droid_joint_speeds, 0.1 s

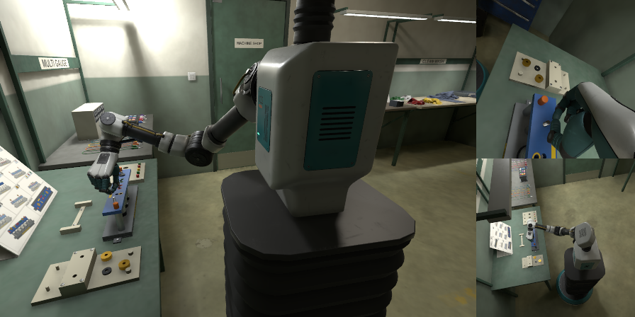R joints 32 32 80 67 -104 -69, 491 -352 141, -1 0 -100, 25 97 0, 0, tips 17 39 106, 19 51 107, 6 43 69, -10 41 61, -21 40 55. Torso joints 459. Base. Camera 198 423 555, -16 -91 -38, -98 18 0

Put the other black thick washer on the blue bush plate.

[-0.26, -0.07, 0.58, 0.04, 0.12, 0.31, 0.84, -0.001, -0.073, 0.001, -0.010, 0.085, -0.010, 0.000, 0.000, 0.030, 0.000, -0.010, 0.020, 0.000, -0.010, 0.020, 0.000, 0.000, 0.000, 0.00]
